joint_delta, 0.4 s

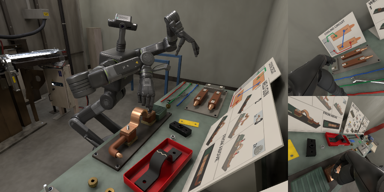R joints 131 83 -102 127 68 -116 105, 381 -445 80, 1 0 -100, 31 -95 0, 2, tips 17 35 124, 16 60 124, 7 44 67, -10 41 59, -22 40 54. L joints 119 3 -60 79 65 -114 67, 502 -44 266, 0 0 -100, -100 0 0, 96, tips 15 12 123, 21 -106 124, 4 -106 125, -13 -107 122, -28 -104 102. Torso joints 185. Base. Camera 538 -1096 437, -25 88 -40, 96 28 1

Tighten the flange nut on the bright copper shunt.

R589488397492520496532502t500499500i500502500m500500500r500500500l500500500 L501500500500500500500500 B500500500
